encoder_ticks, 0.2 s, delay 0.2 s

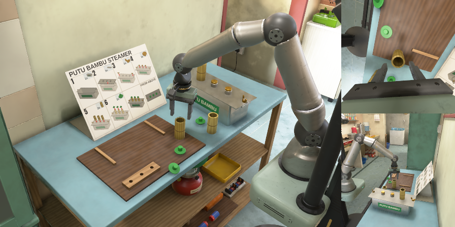R joints -29 22 -10 106 5 53 83, 492 174 122, 0 0 -100, 92 40 0, 61. Torso joints 422. Camera -256 1012 896, 57 -59 -57, -71 -70 2
1715,2296,1932,3250,2102,2651,2998,61,422

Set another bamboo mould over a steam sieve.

1712,2296,1934,3252,2101,2648,2999,61,422
